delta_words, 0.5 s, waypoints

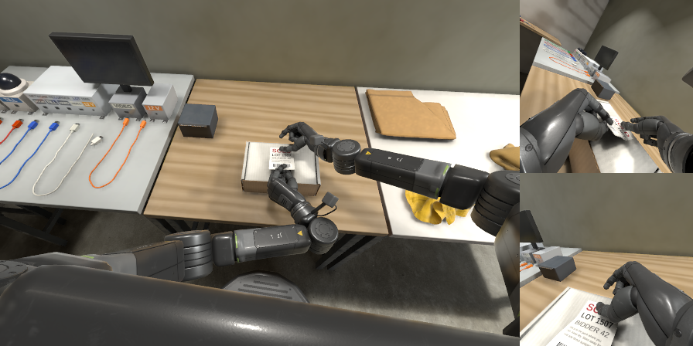R 74 551 477, -72 67 18, 2 -24 97, 16, tips 15 25 124, 15 69 125, 6 43 74, -10 40 66, -21 39 60. L 70 541 369, 12 25 96, 97 19 -17, 0, tips 7 -46 121, 18 -46 123, 7 -45 66, -10 -42 59, -22 -41 53. Base. Head 8 57. Camera 1448, 0 84 54, 100 0 0

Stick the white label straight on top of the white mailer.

R right 2 down 6 cw 1 close 1t500500500i500499500m500500500r500500500l500500500 L open 1t508499501i499498501m500500500r500500500l500500500 B500500500 E501499
